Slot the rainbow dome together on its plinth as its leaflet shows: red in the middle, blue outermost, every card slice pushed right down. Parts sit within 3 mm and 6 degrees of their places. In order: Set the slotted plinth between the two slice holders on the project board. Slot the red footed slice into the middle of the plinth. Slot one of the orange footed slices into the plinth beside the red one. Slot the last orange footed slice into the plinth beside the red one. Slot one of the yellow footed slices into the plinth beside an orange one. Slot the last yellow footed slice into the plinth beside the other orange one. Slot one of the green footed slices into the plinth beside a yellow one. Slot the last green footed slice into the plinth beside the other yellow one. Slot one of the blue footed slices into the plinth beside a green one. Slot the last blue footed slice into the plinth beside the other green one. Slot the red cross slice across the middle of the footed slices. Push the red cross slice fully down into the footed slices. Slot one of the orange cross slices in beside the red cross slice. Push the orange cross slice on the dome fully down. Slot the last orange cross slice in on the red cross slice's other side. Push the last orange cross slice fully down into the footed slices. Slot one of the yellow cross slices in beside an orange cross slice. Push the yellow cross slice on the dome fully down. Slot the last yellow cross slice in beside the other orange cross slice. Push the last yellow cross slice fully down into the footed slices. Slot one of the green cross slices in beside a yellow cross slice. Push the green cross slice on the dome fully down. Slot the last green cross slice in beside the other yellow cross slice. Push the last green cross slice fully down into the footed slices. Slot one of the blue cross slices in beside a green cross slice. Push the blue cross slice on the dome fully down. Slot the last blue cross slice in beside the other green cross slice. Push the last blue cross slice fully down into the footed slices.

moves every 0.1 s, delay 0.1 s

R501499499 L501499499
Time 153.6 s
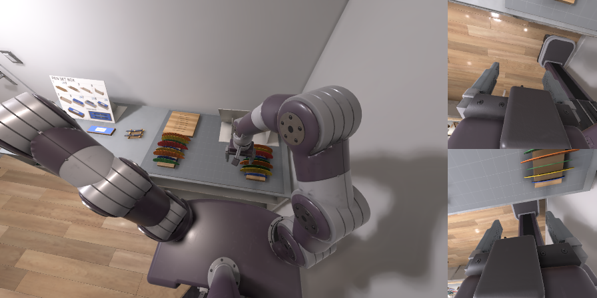C557 R515653333499600500599501485094e534543290 L381658317501600500599499485094e419548292

B500502500
B501508500
B501516500
B502524500
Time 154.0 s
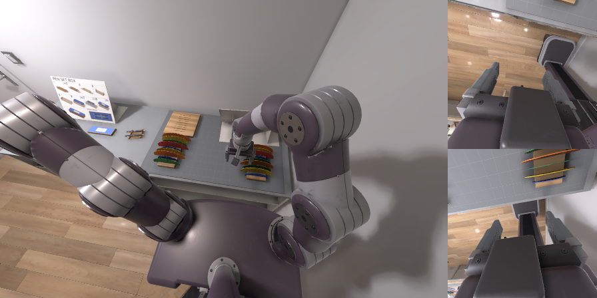C557 R514652333499600500599501485094e533543290 L380658317500600500599500485094e418548292

B502532500
B503539500
B503545500
B504551500
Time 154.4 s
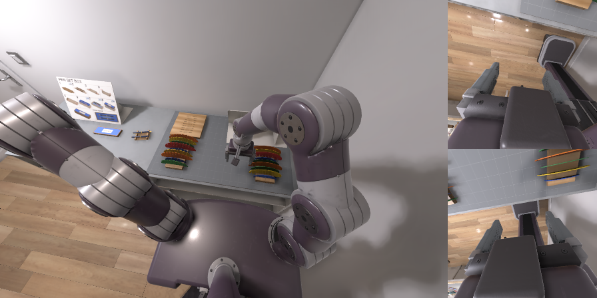C557 R515652333499600500599501485094e536543290 L381658317501600500599499485094e421548292

B504555500
B504559500
B504563500
B504565500
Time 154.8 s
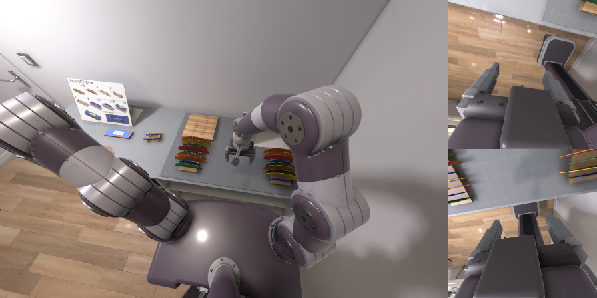C557 R515652333499600500599501485094e537543289 L381658317501600500599499485094e421548291

B504565500
B505565500
B505564500
B504561500
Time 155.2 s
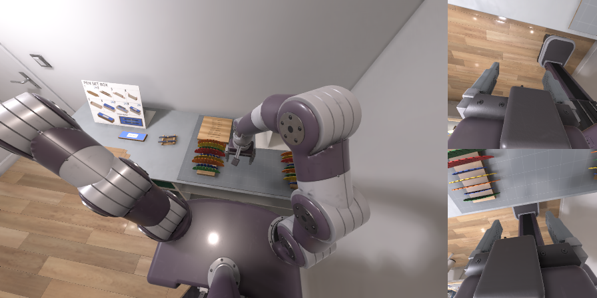C557 R515652333500600500599500485094e538543289 L381658317501600500599499485094e423548291

B504558500
B504554500
B503548500
B503542500
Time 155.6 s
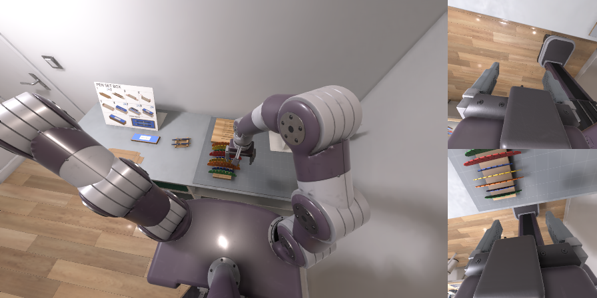C557 R516652333500600500599500485094e537543289 L382658317501600500599499485094e422548291

B503536500
B502529500
B501521500
B501513500
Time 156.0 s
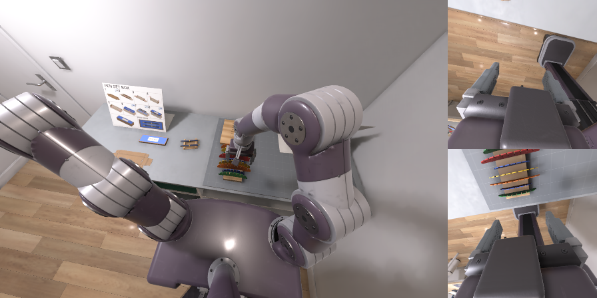C557 R516652333500600500599500485094e535543290 L382658316501600500599499485094e420548292

hold
hold
R503500499500500500460 L503499500500500500460 B500500500
R503501502501498500460 L507501505501502501460
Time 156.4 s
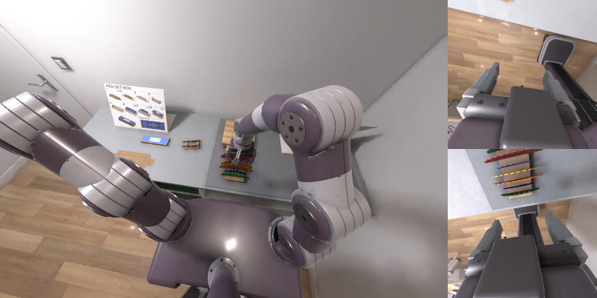C557 R516652333499600500599501485094e534543290 L382658317501600500599499485093e419548292

R503503507502496500460 L511504511502504502460
R507507513503493501460 L522507521503508504460
R513511519504490502460 L533509530505511507461
R517514525507487502476 L540510536507512507500
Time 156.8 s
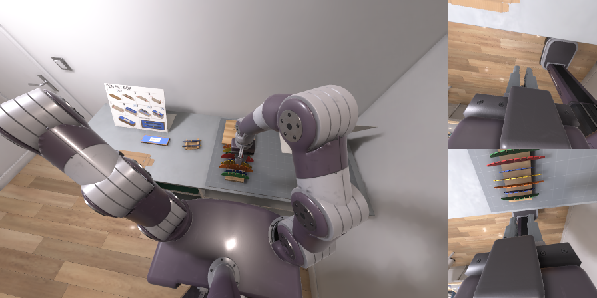C557 R518655337499600503600502493014e535544292 L389661323497600503597504477000e423548294

R519515528509485501500 L542510537508513507500
R519516529511484500500 L541510537509513506500
R519516530512484499500 L541511537510513505500
R518515530513483498500 L541511537510513504500
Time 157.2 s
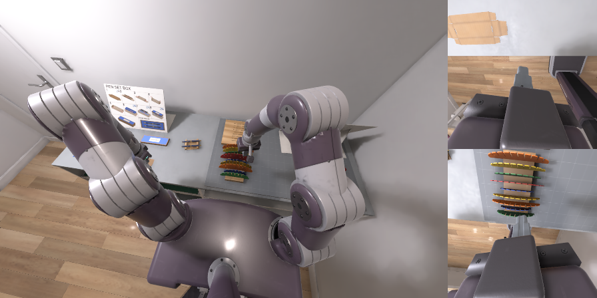C557 R525662349496599515599502514000e537548299 L404666339488598515590517461000e430548301

R519515530514483497500 L543511537511514503500
R520515530515484496500 L544510538511514503500
R520515530515484494500 L547510539511514503500
R520515530515484493500 L548510539511514502500
